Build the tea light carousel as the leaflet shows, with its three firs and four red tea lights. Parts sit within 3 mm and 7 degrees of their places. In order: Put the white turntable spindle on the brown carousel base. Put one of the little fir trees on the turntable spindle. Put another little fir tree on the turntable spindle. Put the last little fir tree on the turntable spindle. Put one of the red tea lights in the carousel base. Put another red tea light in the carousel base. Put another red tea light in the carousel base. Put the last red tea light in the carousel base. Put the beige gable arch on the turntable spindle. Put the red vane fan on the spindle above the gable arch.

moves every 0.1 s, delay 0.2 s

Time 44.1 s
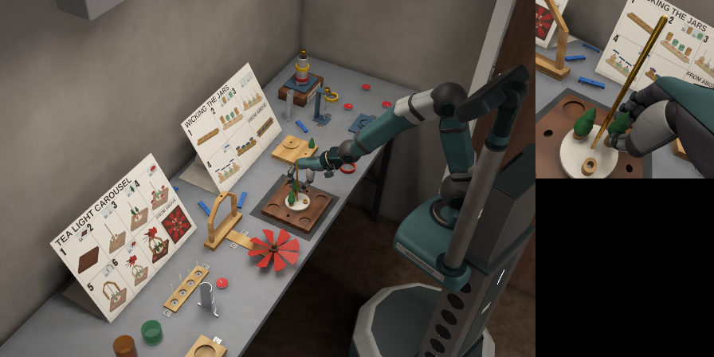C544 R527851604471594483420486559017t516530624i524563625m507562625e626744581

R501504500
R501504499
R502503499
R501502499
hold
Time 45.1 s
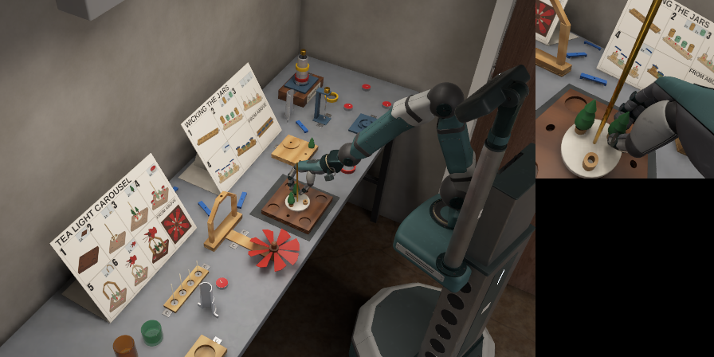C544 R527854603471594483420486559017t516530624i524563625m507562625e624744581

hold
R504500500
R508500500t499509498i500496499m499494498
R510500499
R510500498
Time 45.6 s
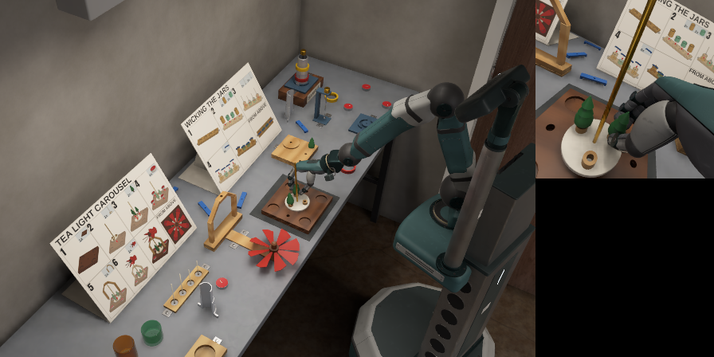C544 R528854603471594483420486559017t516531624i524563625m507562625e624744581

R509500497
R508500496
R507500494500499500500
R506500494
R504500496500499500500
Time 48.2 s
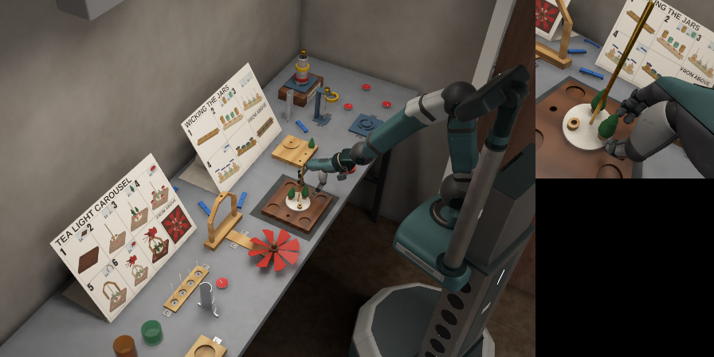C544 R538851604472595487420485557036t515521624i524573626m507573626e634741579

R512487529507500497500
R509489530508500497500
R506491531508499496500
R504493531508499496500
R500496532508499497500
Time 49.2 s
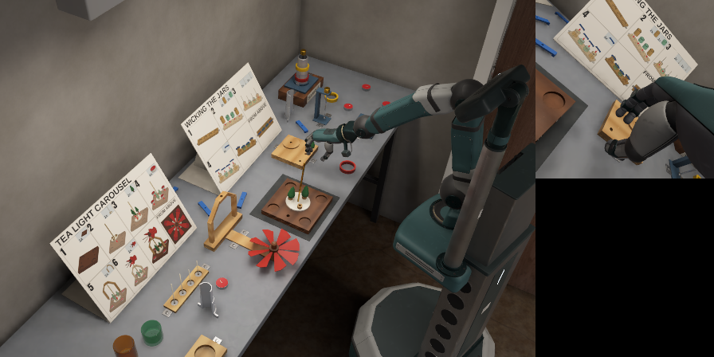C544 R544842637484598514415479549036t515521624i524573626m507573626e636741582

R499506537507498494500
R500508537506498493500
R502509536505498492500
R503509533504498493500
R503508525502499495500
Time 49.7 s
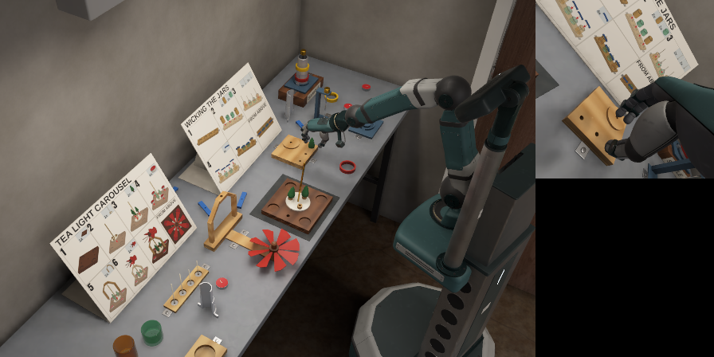C544 R544845656495597525411484543036t515521624i524573626m507573626e628745591

R503505518501500496500
R502503509
hold
R501500501
hold
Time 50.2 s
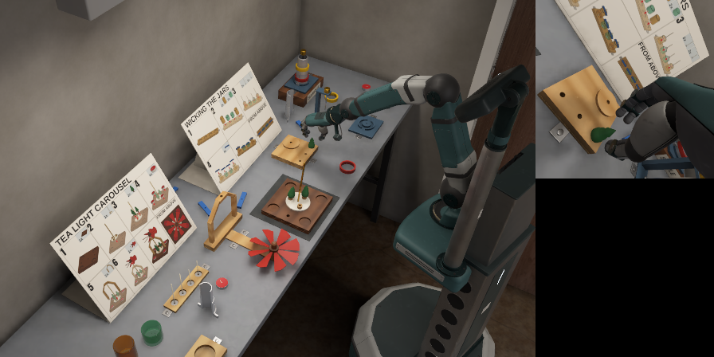C544 R545848666502596527410490541036t515521624i524573626m507573626e625747596

hold
hold
R498508501
R497517502
R496523504
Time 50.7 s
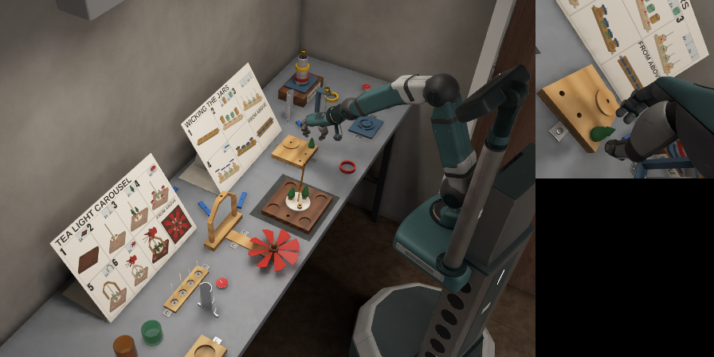C544 R545849666502596528410490542036t515521624i524573626m507573626e624747596

R497524505
R499521505
R500516504
R500509502
R500503501
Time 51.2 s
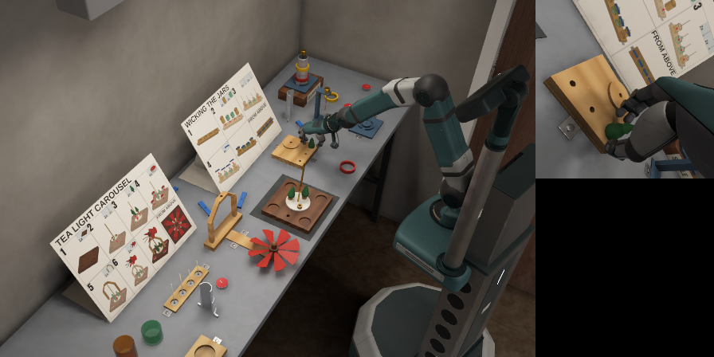C544 R544860668502596528410490542036t515521624i524573626m507573626e619751602

hold
hold
Rt500506500i500493500m500494500
R500500500500500500500
Ri499493500m500494500
Rt500505500i499493500m500494500
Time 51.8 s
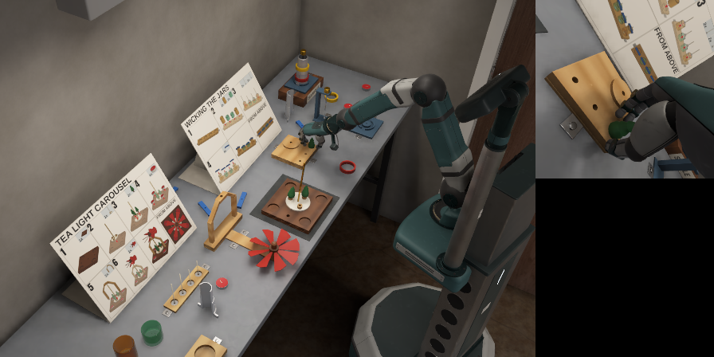C544 R544860669502596528410490542030t515524624i524569626m507570626e618752602

Rt500504500i500493500m500494500
Rt500505500i500492499m500494499
Rt500502499i500497499m500498499
Rt501507498i499497498m499498498
Rt501511497i499496498m499496498
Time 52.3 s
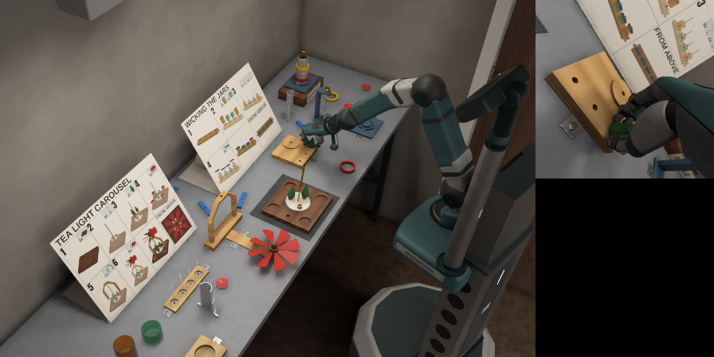C544 R544860669502596528410490542019t515528625i524560626m507562626e618752602

Rt501512497i499495498
Ri499494498
Ri499493498
hold
hold
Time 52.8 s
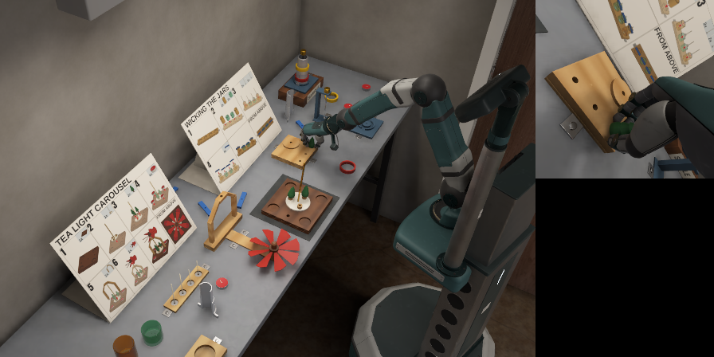C544 R544860669502596528410490542017t515530624i524561625m506562625e618752602

R500492500
R501483499
R503475491500499500500
R506473482500498500500
R511474470500497500500
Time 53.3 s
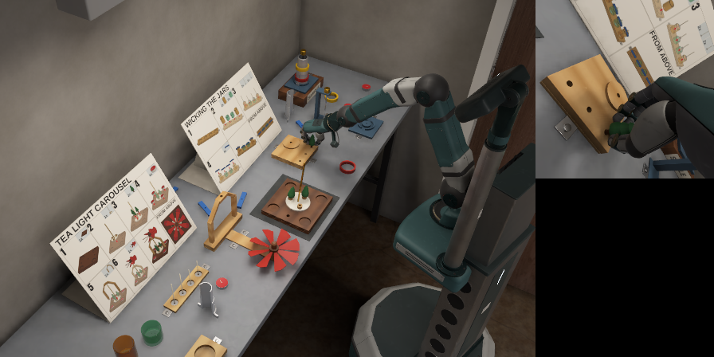C544 R544856668502596528410490542017t515530624i525561625m506562625e620750601

R513478460500495500500
R512483453500494500500
R509488451500493500500
R506492449499491499500
R504494447499490499500
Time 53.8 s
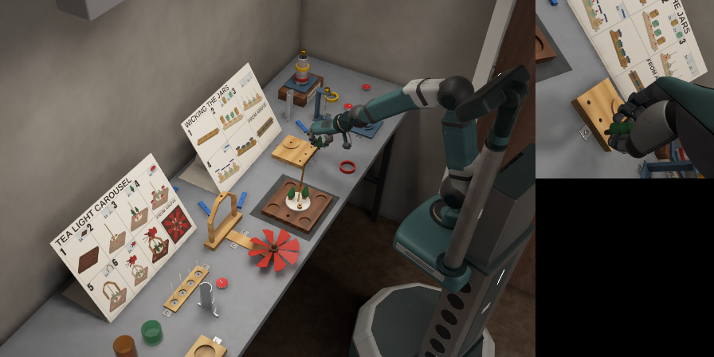C544 R549844650499596529407489534017t515530624i525561625m506562625e632743587

R502496446499489500500
R500497446499489500500
R499498446499488500500
R499499445499487500500
R498500445499487500500
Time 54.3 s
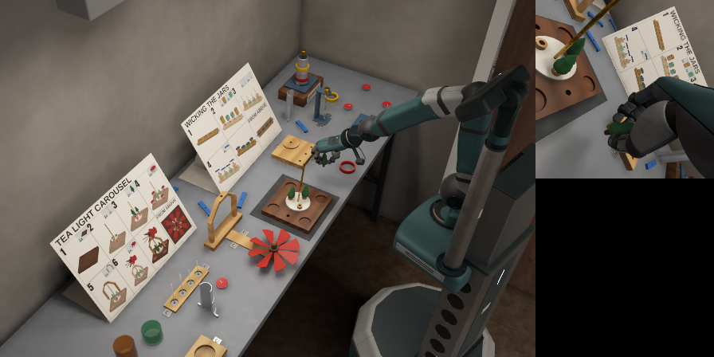C544 R551842621494596528402490514017t515530624i525561625m506562625e646740575

R496501445499486500500
R492502446499486500500
R487504447499486500500
R479507455499488500500
R471511466499491500500
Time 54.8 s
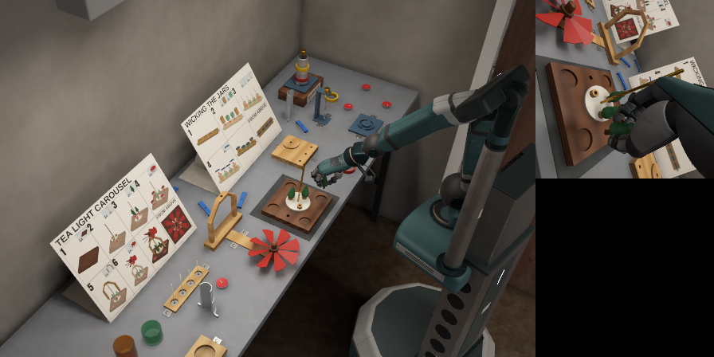C544 R548842594487596526401490490017t515530624i525561625m506562625e651740573

R464514483499495500500
R463514497
R470511505499501500500
R480507507
R491504505500501501500
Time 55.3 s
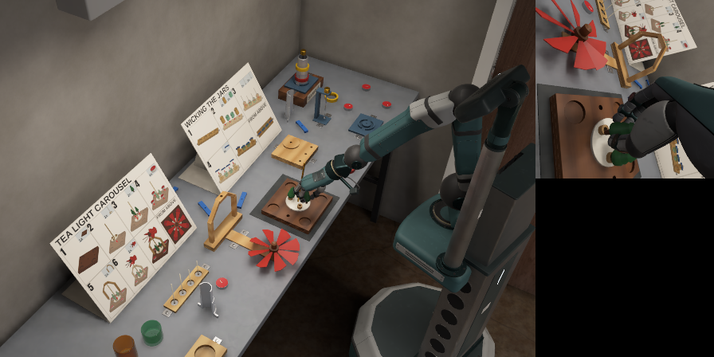C544 R533848587486596524402490482017t515530624i525561625m506562625e636741575

R497501502
R500500500
hold
hold
R500502500
R500504500
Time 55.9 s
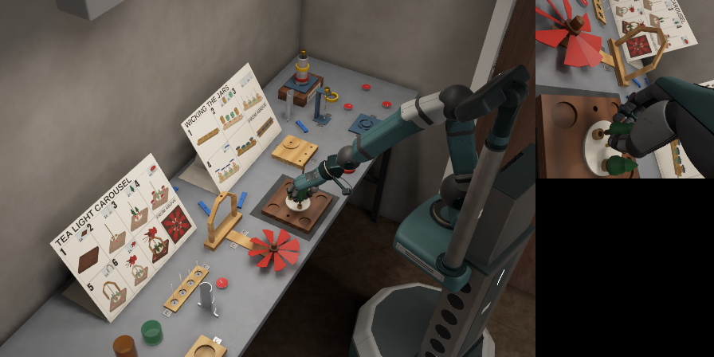C544 R529849589486596524402490484017t515530624i525561625m506562625e630742576

R501505499t502511497i498493498
R501505499
R501504500
R500504500
R499504500
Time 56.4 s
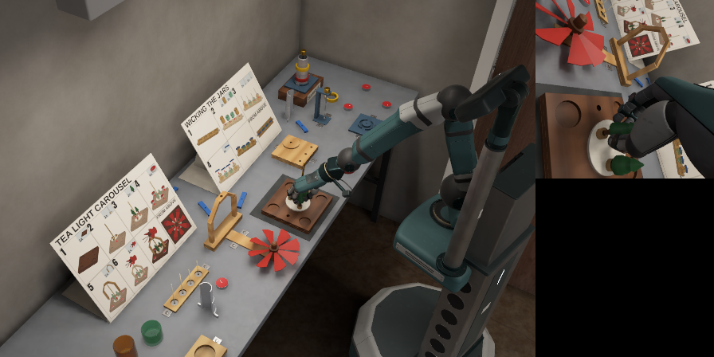C544 R530851589486596524402490484016t515530624i524561626m506562625e629743576

R499504500
R498504501
R499504501
hold
R500500500
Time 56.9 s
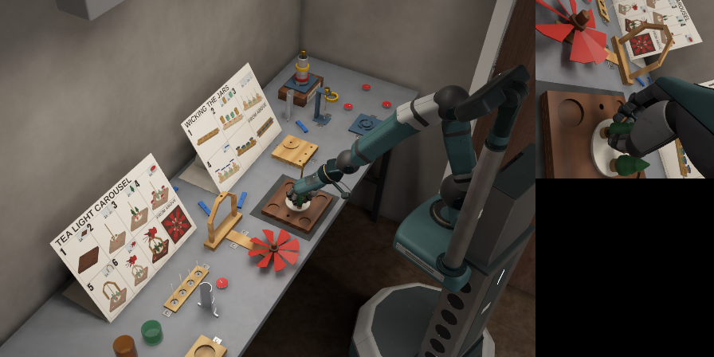C544 R529853589486596524402490484017t515530624i524561626m506562625e627743576

hold
hold
hold
hold
hold
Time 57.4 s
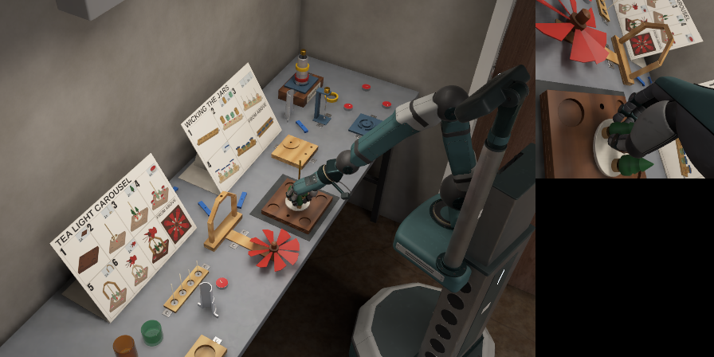C544 R529854589486596524402490484017t515530624i524561626m506562625e626743576

hold
R504500501
R507500502500501500500
R509500504
R508500505500501500500
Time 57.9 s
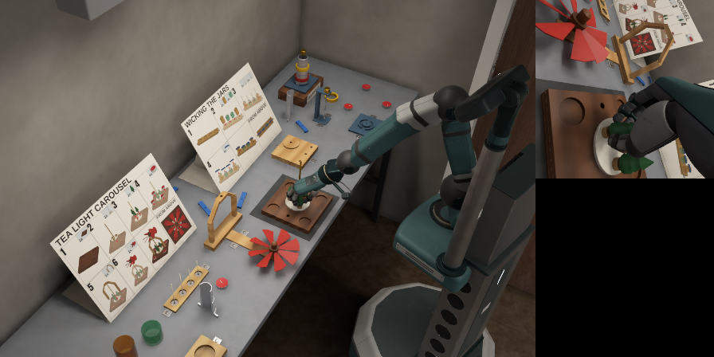C544 R530854589486596524402490484017t515530624i524561626m506562625e627743576

R507500506500502500500
R506500506
R504500504
hold
hold
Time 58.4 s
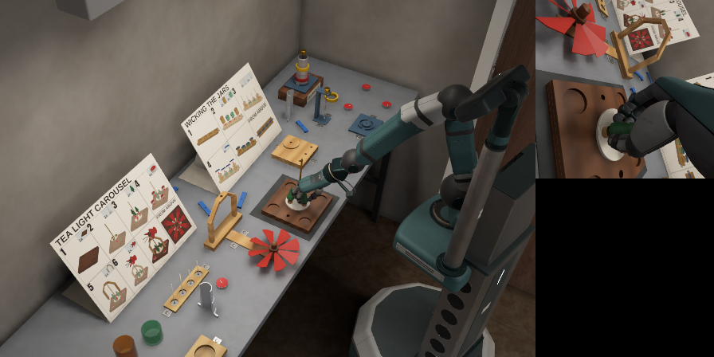C544 R534854592486596525402489486017t515530624i524561626m506562625e630742576

hold
R500500501
R501500501
R501500502500501500500
R502500502
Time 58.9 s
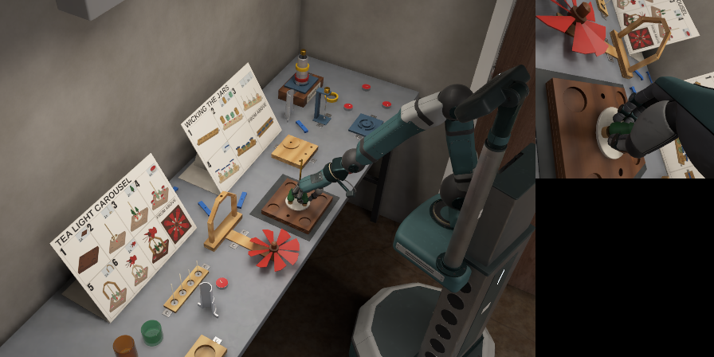C544 R534854592486596525401490486017t515530624i524561626m506562625e630742576

R502500502
hold
hold
hold
Rt500505499i499496499m500498500
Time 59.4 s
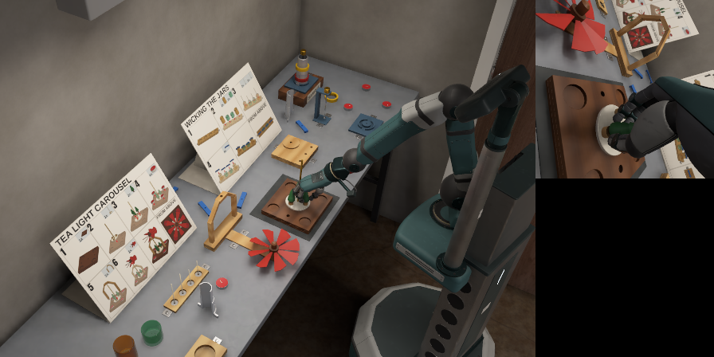C544 R535854593487596525401490487017t515530624i524561626m506562625e630742576

Rt500501500i500499500m500499500
Rt500498500i500502500m500502500
Rt500496500i500504500m500504500
Rt500494500i500509500m500507500
Rt500496500
Rt500499500i500504500
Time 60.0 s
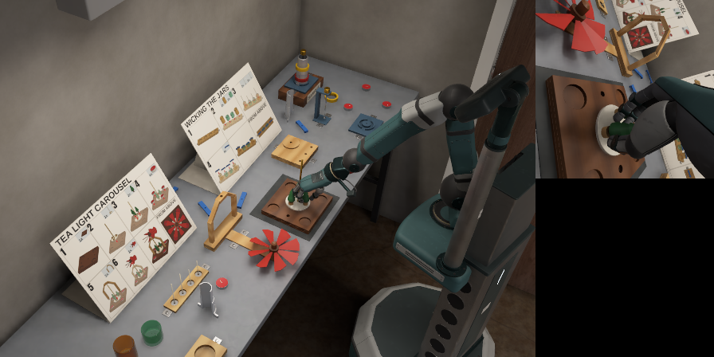C544 R535854593487596525401490487023t515527624i524564626m506565625e630742576

Ri500500499
hold
R501500500
hold
R501500500
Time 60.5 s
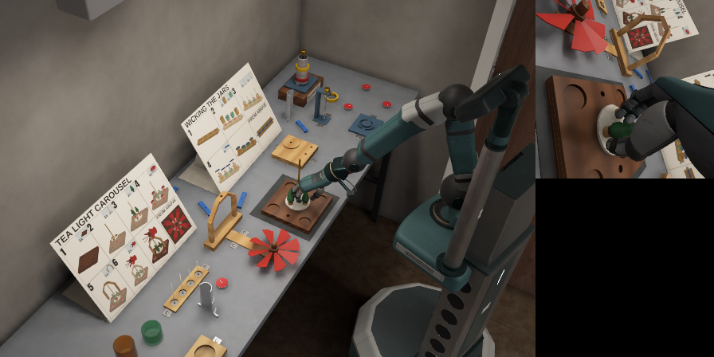C544 R535854593487596525401490487030t515524624i524569625m506570626e630742576

R502500501
hold
hold
hold
R502490497t500489500i500511500m500510500
